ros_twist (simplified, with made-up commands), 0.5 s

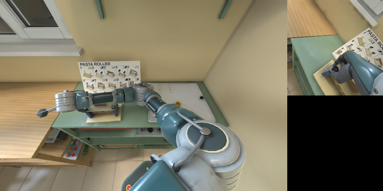R 579 40 119, 1 -1 -100, 99 -16 1, 4, tips 14 35 123, 17 63 124, 6 45 62, -10 43 56, -22 42 51. Base. Head -39 50. Camera 115 -49 618, 50 -40 -77, -63 -78 0

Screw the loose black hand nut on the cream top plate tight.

twist: {linear: {x: 0.000, y: -0.001, z: 0.000}, angular: {x: 0.00, y: 0.00, z: 0.00}}
gripper: {position: 0.010}
thumb: {thumb_x: -0.014, thumb_y: -0.070, thumb_z: 0.032}
index: {index_x: -0.009, index_y: 0.074, index_z: 0.036}
middle: {middle_x: 0.000, middle_y: 0.000, middle_z: 0.000}
ring: {ring_x: 0.000, ring_y: 0.000, ring_z: 0.000}
little: {little_x: 0.000, little_y: 0.000, little_z: 0.000}
cmd_vel: {linear: {x: 0.000, y: 0.000}, angular: {z: 0.000}}
head: {pan: 0.00, tilt: 0.00}
